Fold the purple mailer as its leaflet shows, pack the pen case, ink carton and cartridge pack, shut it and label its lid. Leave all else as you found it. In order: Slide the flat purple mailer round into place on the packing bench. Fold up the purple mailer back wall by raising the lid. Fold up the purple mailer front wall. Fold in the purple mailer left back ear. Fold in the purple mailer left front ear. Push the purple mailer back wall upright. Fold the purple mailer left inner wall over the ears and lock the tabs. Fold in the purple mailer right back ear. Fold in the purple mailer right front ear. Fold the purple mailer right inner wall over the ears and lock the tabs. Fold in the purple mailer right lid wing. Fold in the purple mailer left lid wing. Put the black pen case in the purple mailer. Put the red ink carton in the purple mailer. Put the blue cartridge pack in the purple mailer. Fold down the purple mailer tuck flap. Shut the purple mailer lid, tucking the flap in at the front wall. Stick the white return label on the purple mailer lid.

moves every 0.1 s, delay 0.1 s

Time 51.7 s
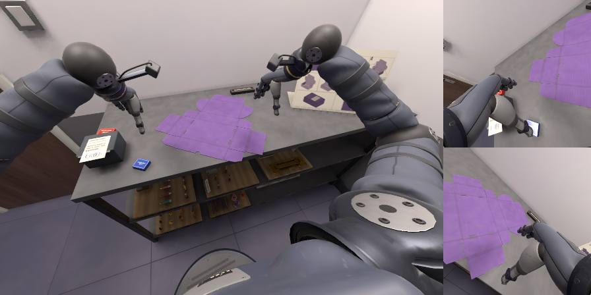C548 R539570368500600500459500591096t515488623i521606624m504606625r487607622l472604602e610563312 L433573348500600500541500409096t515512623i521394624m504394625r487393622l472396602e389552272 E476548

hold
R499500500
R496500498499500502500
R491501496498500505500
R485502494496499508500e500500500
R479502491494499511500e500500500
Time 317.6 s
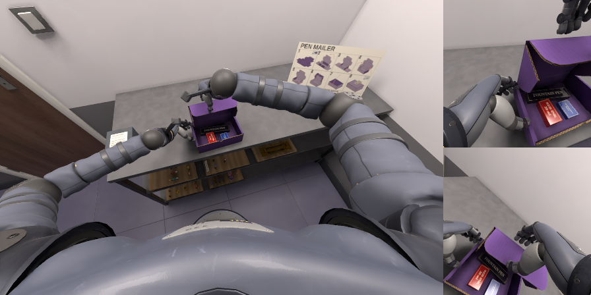C560 R485609364494599513461486591051t515514625i521580626m504580626r487581622l472582609e576571319 L463644355559579517532497405071t516496624i523410626m504410626r487409622l473407608e383594270 E497560

R502523494t500500499i500499500r500499500e503509496
R500529501496500498500t500508499i500497500m501499500r500494500l500494500e498508498
R499534508493500496500t501510499i500497500r500497500l500497500e493507500
R498535510492500496500t501511499i500499501m501501501r500495500l500495500 Lt499503500
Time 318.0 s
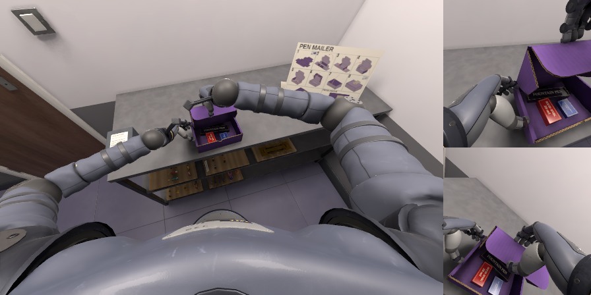C560 R484611363493599515461483590047t515513624i521574624m504575623r487577622l473579610e577573319 L462644356558579517532497405069t516493624i523408625m504410626r487409622l473407608e382594272 E497560

R498530509t502514499
R494517506t501509499i501505502 L499509501t499502500i497509501m500499500
Rt500494501i502517504m500501501r500503499l500503500 Li497512501
Ri502521504l500503500 Lt500501500i496513501
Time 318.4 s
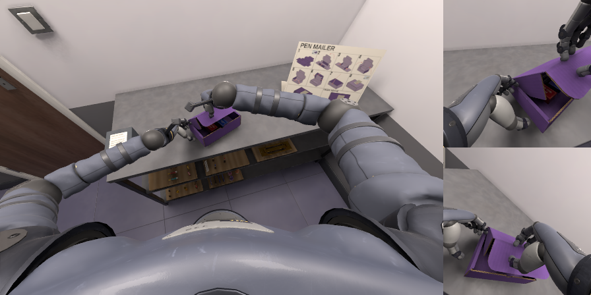C560 R485618363495599510461489591029t515526623i520562622m504577625r487574622l473576610e576575317 L462644355558579519532498405076t515496624i524402624m504410626r487409622l473407608e382595270 E497560

R498504501i502522504 L501506498i496512501
Ri502522503 Li496512501
Ri503523502m499497499 Li496513501
R499501502500500500500i503524502m499496499 L499501502500500500500i496513501
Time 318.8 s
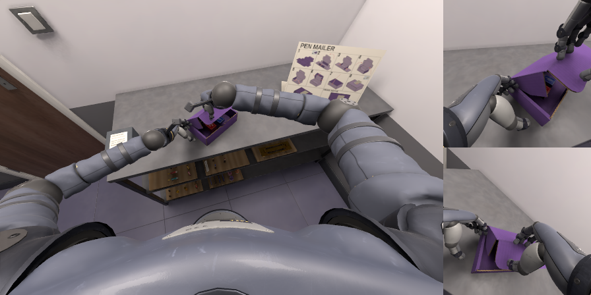C560 R485618363495599510460489591042t515517624i520568624m505580626r487578621l473579610e576575318 L463644355558579519533498405075t515497624i522405625m504409626r487409622l473407608e383595270 E497560

Ri503525501m499494499 Li496513501
Ri503524501m499492499 Li498509501
Ri499494500m500496500 Li498505500
Ri498485500 Li499503500
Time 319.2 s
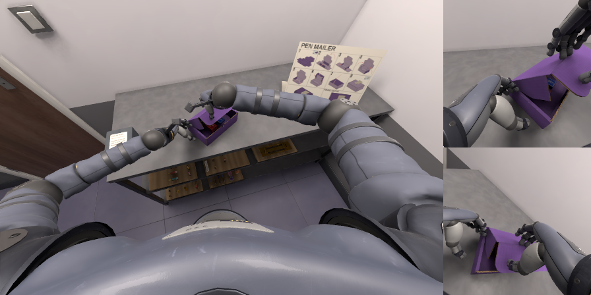C560 R485618362495599510460489591052t515517624i524593626m503575625r487578621l473579610e577575316 L463644355558579520533500406070t515497624i520415626m504409626r487409622l473407608e383595269 E497560

Li499502500
Ri499493499m500499500 L500504498i499501500
R500502500499500499500 L500509496496501500500i499500500
R500503499m501500500 L501513494494501501500
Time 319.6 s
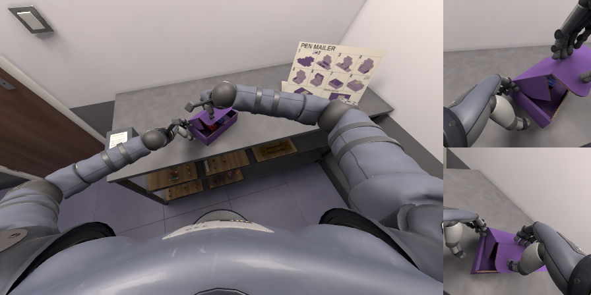C560 R485618362496599510460490591044t515517624i521577625m504575625r487578621l473579610e577575317 L463644355558579520533499405071t515497624i520414626m504409626r487409622l473407608e383595269 E497560

Rm501501500 L501514494494501501500i498500500
Li497501500
L501514497
hold
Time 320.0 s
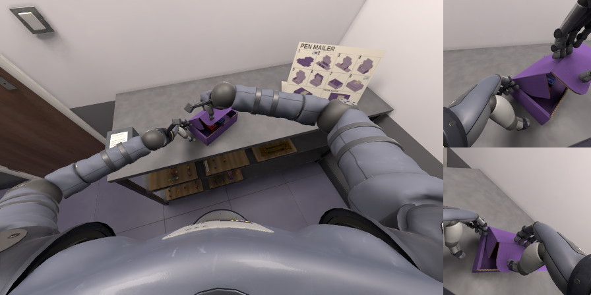C560 R485619362496600509460490591045t515517624i521577625m505576625r487578621l473579610e576575318 L463644355558579518532498405073t515497624i523409625m504409626r487409622l473407608e383595270 E497560

Li496503501
hold
R501502503m499500499 Li495504501
hold
Rm499500500
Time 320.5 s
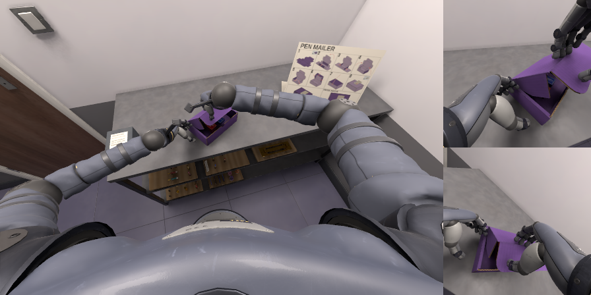C560 R485619363496600509460490591045t515517624i521577625m504577625r487578621l473579610e576575318 L463644355558579519532499405073t515497624i523409626m504409626r487409622l473407608e383595270 E497560

Li494504500
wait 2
R502502505499497500500 L499505497
R504502506499493500500t500499500i500501500l500501500 L499498496494499500500
R504501506500491500500 L501495498496495500500
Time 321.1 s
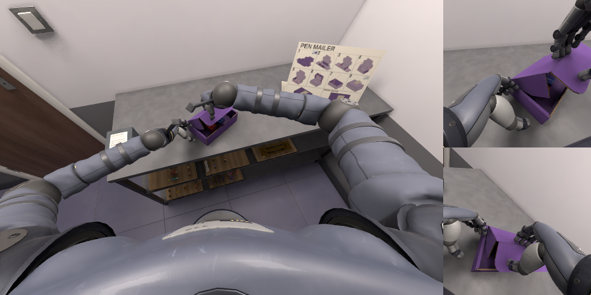C560 R486619363496600508457491590045t515517624i521577625m504577625r487577621l473579610e577575317 L463644354558580517532497405072t515497624i519410626m504409626r487409622l473407608e383595269 E497560

R504500504500490500500m500501500r500501501 L504492501498490500500i500501500
R505500503500490500500 L506495502499485500500i502498500
R504501503500491500500t500499500i500501500m501501500r500501500l500501500 L507498503500483500500i504497500
R504502503500491500500 L506500505500483500500e520516507
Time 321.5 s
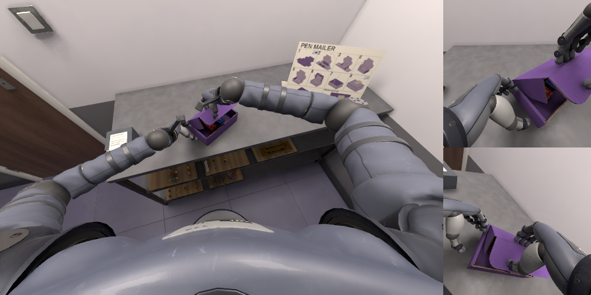C560 R488619365495600508444491583047t515516624i521577625m504578625r487579622l473580610e581573316 L464642354554580525548495412072t515497624i518411626m504409626r487409622l473407608e386598270 E497560

R504501504500491500500t500499500m500501500 L506501505500483501500
R504501504500491500500 L506500506500483501500
R505501503500491500500t499499500r500501500l500501500 L506501505500483500500
R505501503500491500500 L505505504500488500500
